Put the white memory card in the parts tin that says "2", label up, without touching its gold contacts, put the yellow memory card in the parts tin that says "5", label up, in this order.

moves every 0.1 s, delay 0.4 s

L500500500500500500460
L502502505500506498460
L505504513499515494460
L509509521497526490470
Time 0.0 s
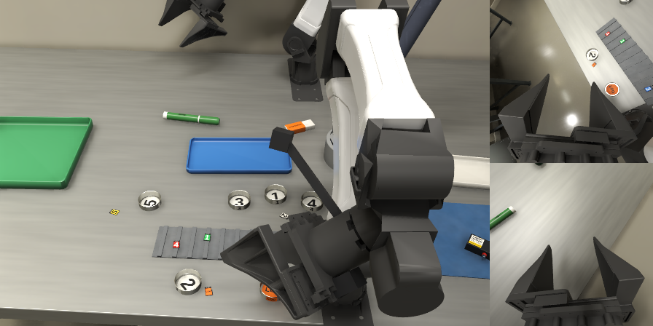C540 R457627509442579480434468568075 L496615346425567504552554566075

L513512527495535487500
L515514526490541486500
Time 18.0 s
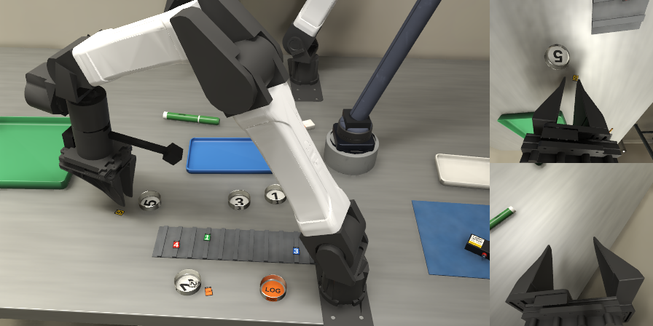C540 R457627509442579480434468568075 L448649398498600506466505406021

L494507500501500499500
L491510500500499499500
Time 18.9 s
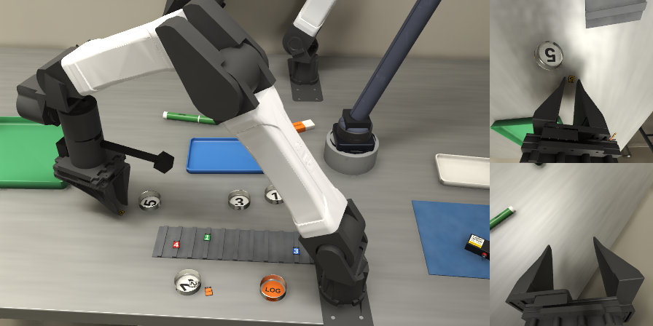C540 R457627509442579480434468568075 L446652398500600505464505407021

hold
L495533496498499497496
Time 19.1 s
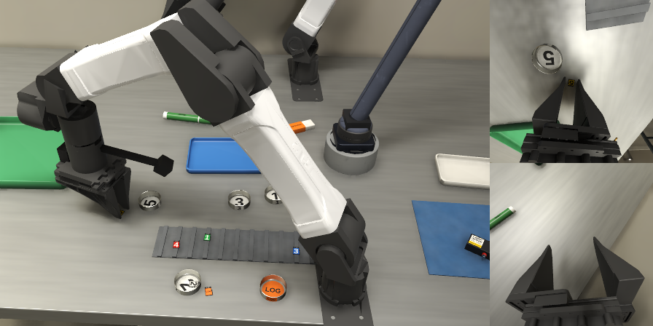C540 R457627509442579480434468568075 L446653398501600504465505407021

hold
L495533495498499498496
L496533495498499498496
hold
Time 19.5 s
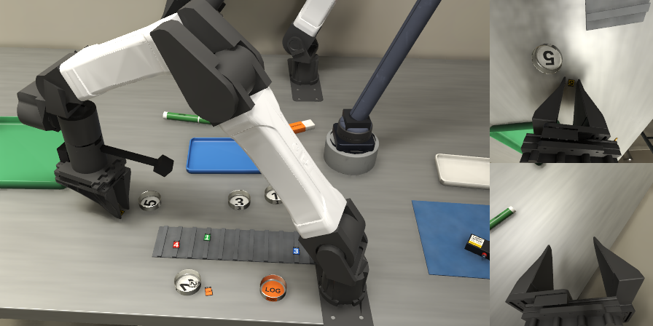C540 R457627509442579480434468568075 L446653398501600505465505407020

L496533495498499498496
hold
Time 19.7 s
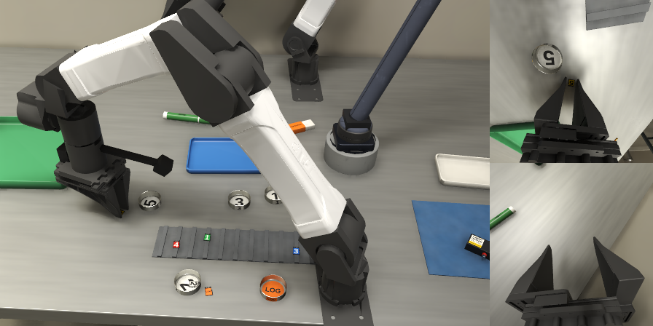C540 R457627509442579480434468568075 L446653398501600504465505407017

L496533495498499498497
hold
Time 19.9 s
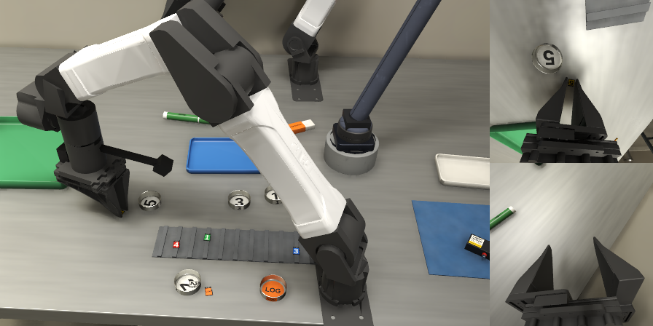C540 R457627509442579480434468568075 L446653398501600504465505407015

L496533495498499498497
hold
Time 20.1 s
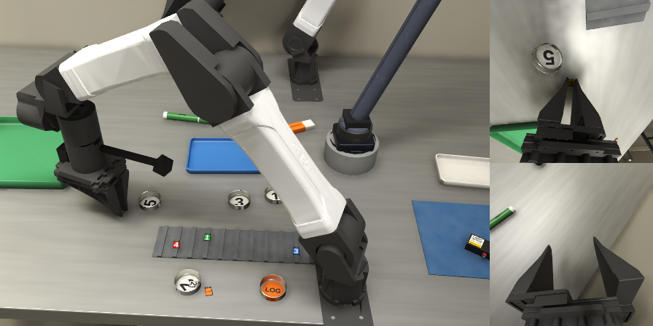C540 R457627509442579480434468568075 L446653398501600504465505407012

hold
hold
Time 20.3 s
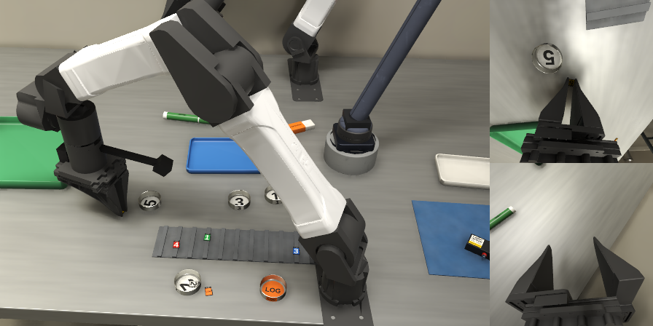C540 R457627509442579480434468568075 L446653398501600504465505407010

hold
L499513497500499500500
L502495499501500502500
L503487499501500503500
L504480500502500505500
L507471505502498509500
L509462513503496514500
L510466523506494519500
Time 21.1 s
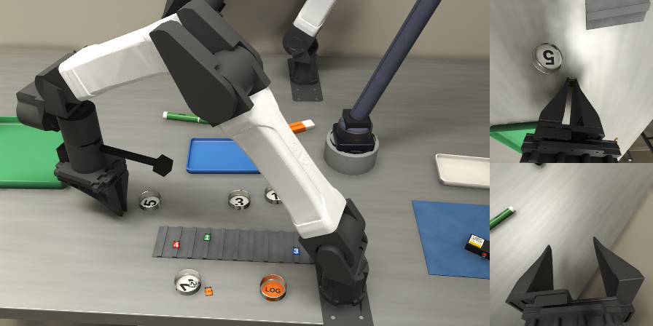C540 R457627509442579480434468568075 L446653398501600505465505407010

L512478531508495522500
L518495526506496516500
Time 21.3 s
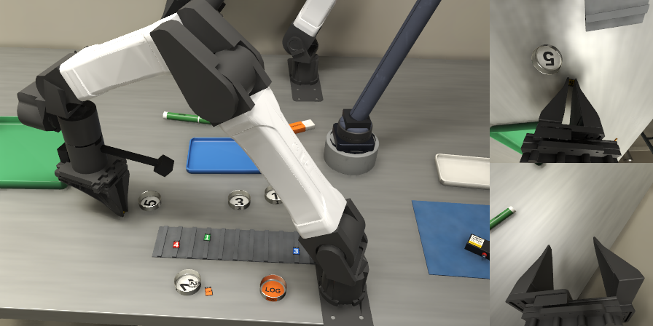C540 R457627509442579480434468568075 L448652398501600505464505407010

L521508515503496508500
L513510506501496503500
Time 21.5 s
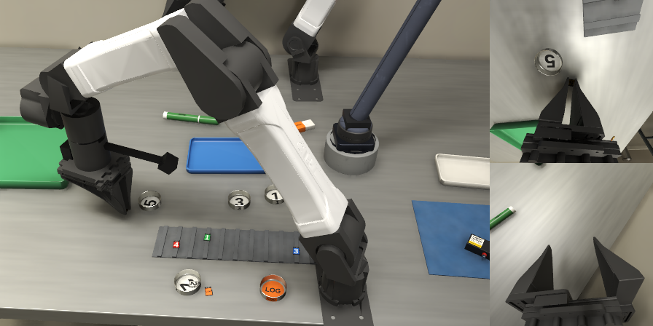C540 R457627509442579480434468568075 L450648398498600506466504406010

hold
hold
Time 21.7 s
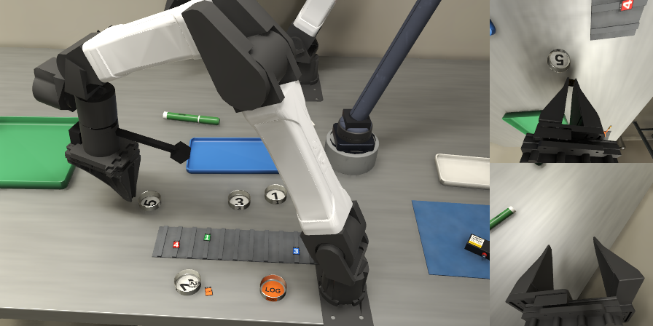C540 R457627509442579480434468568075 L453644403489599509466505406010

L495495503
L496496502
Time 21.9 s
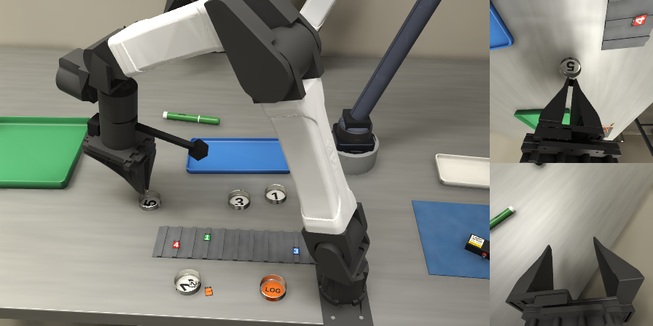C540 R457627509441579480434468568075 L458647404488599510466505406010

L495501501500499502500
L493507500499499499500
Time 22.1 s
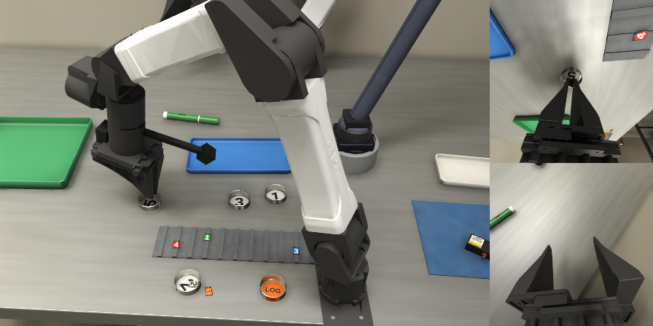C540 R457627509441579480434468568075 L459648404489599509467505406010

L493512500499499497500
L493516499498499496500
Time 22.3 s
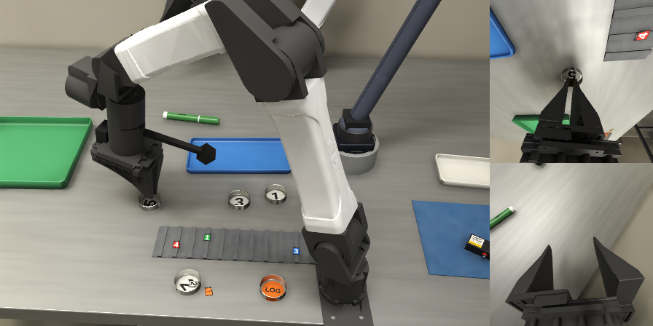C540 R457627509442579480434468568075 L459648405488599510468506405010

L494518499498500496500
L496516498498500496500
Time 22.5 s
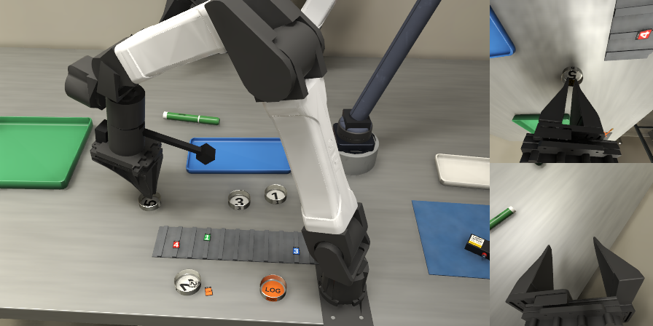C540 R457627509442579480434468568075 L459648405488599510468506405010

hold
hold
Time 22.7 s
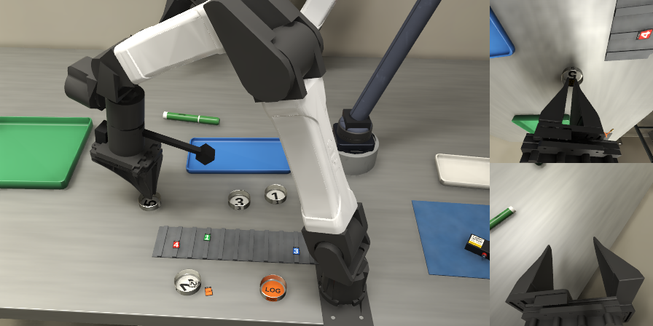C540 R457627509442579480434468568075 L458650404490599509468505405010

L495506499
hold
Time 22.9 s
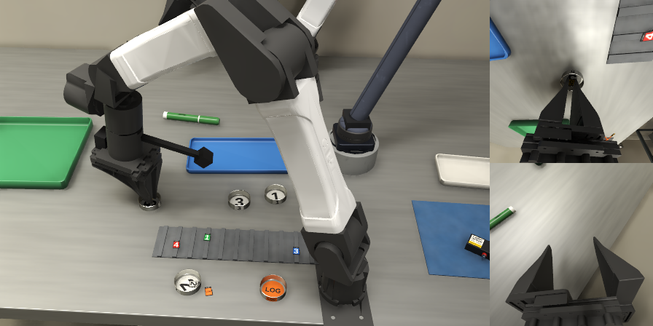C540 R457627509441579480434468568075 L459652404492599508468505405010

L495505499499500499505
L497502500500500500500
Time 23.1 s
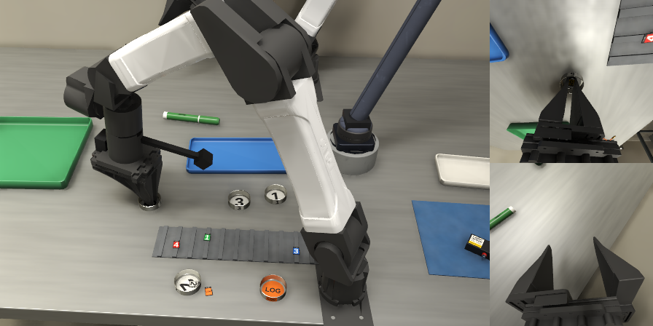C540 R457627509442579480434468568075 L458653404492599508468505405010

L498499501501500501500
L500496500
L502493499501500502500
L503488499502500503500
L503483499503500505500
L503476499504500507500
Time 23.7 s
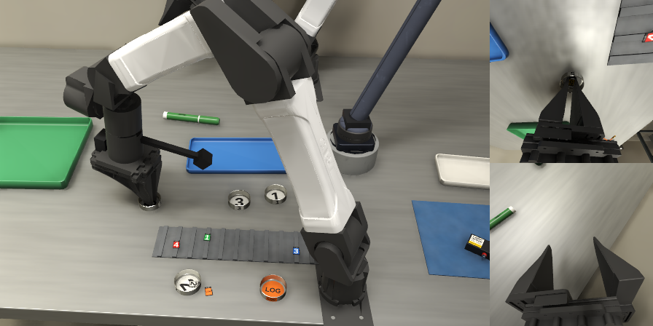C540 R457627509442579480434468568075 L458653404492599508468505405010

L501471499504500509500
L499474500504500508500
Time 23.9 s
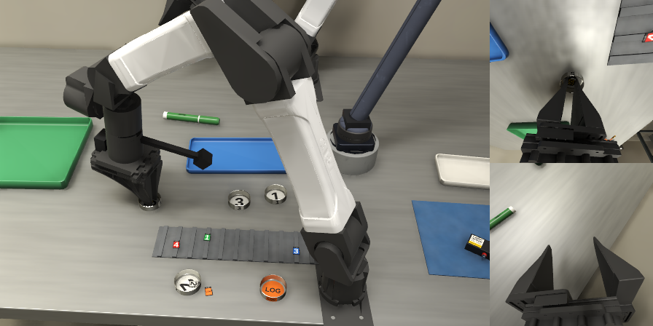C540 R457627509441579480434468568075 L458653404492599508468505405015

hold
hold
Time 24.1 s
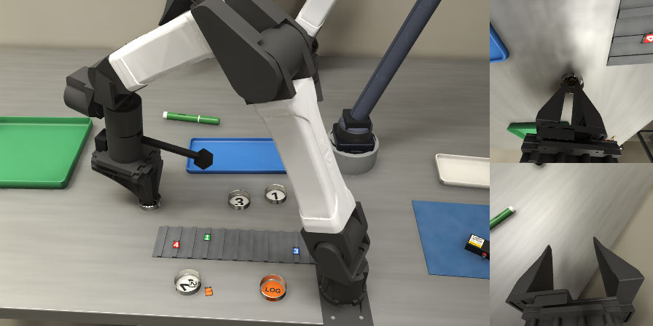C540 R457627509442579480434468568075 L459652404492599508468505405015

hold
L511484493500500504540
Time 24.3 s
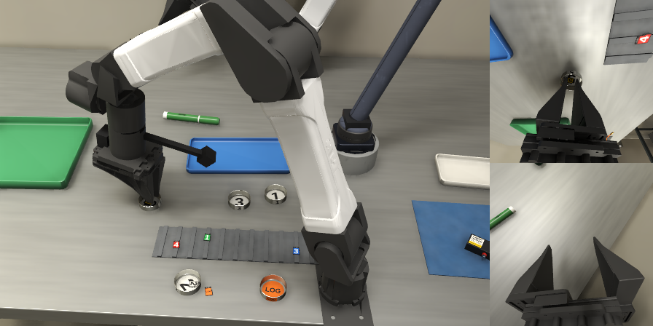C540 R457627509441579480434468568075 L459648404488599510468506405015

L519473487501501507540
L522461485505501517538
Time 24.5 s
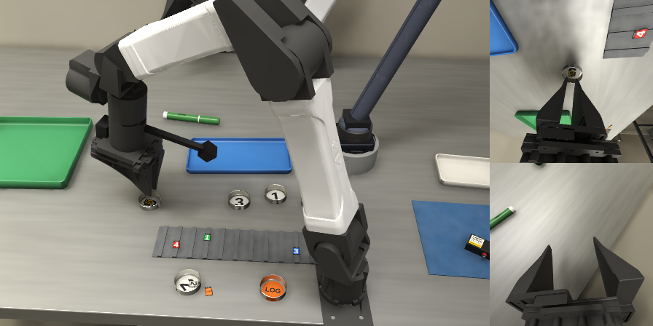C540 R457627509441579480434468568075 L459645404486598512468506405015

R500500500 L519454485509502526500
L522459485509502527500
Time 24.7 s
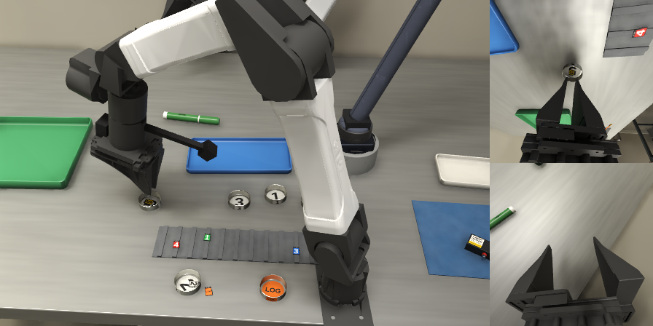C540 R457627509442579480434468568075 L459645404486598512468506406015

L523470485507502522500
L517484489504502514500
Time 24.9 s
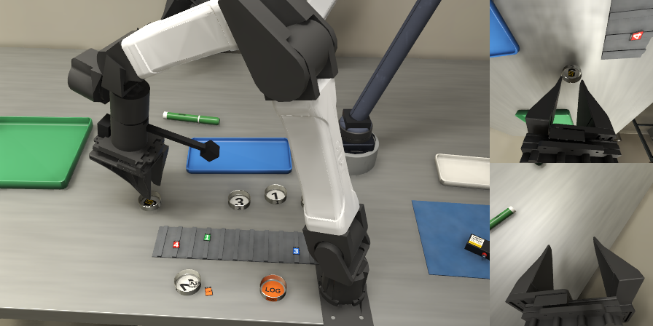C540 R457627509442579480434468568075 L462643403485598512468506406053

hold
L502500498
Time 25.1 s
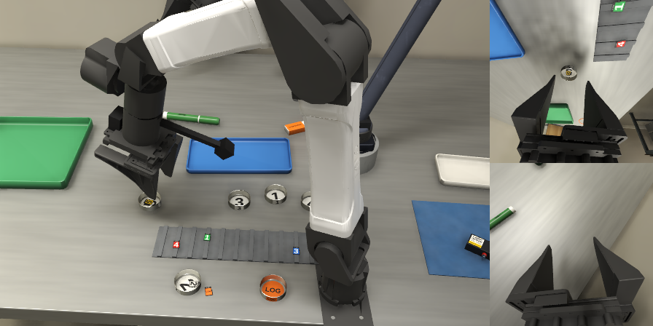C540 R457627509442579480434468568075 L466636400474595516467507406058

hold
hold
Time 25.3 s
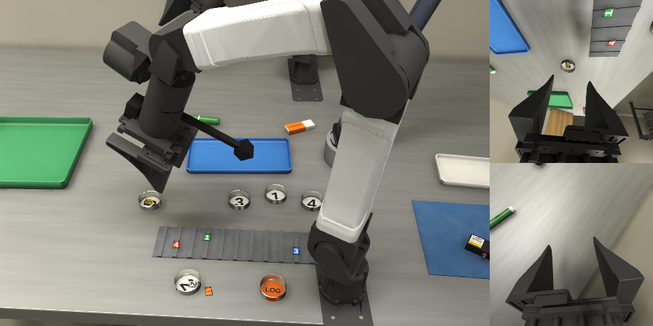C540 R457627509442579480434468568075 L471631397464591521466508406060

hold
hold
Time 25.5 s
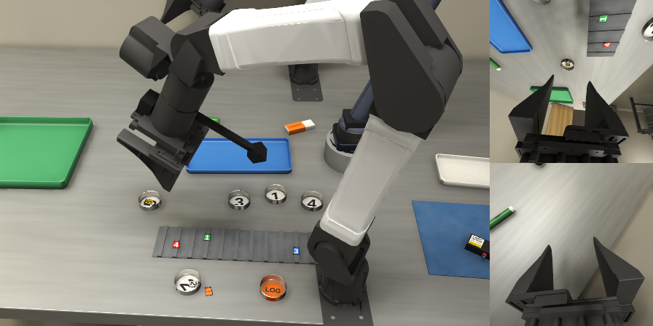C540 R457627509442579480434468567075 L472630396463590522465508407060

hold
hold
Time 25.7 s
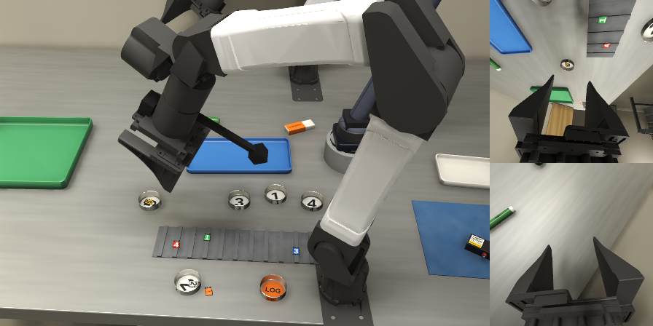C540 R457627509442579480434468567075 L472630396462590522465508407060

hold
hold
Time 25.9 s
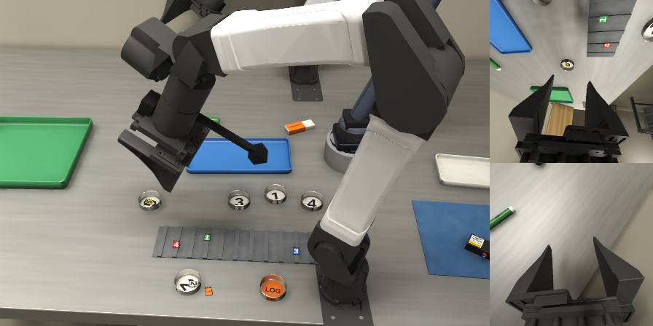C540 R457627509442579480434468567075 L472630396462590522465508407060

hold
hold
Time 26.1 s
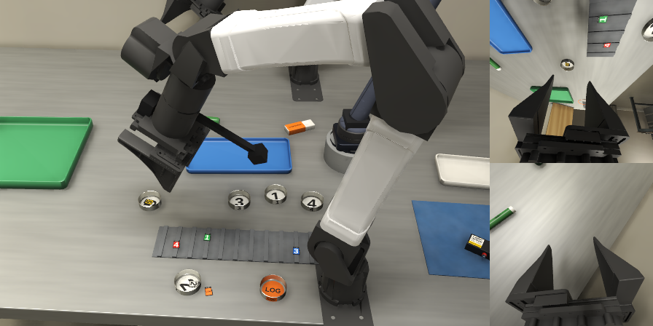C540 R457627509442579480434468567075 L472630396462590522465508407060

hold
hold
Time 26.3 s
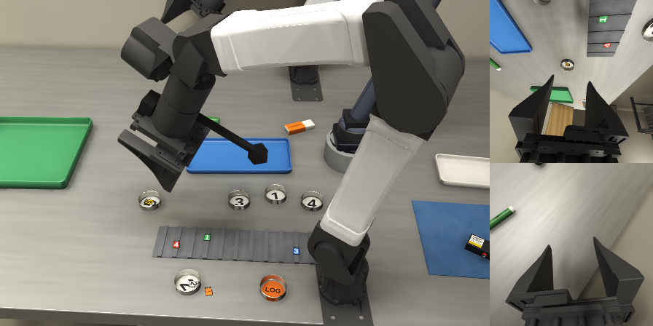C540 R457627509442579480434468567075 L472630396462590522465508407060

done
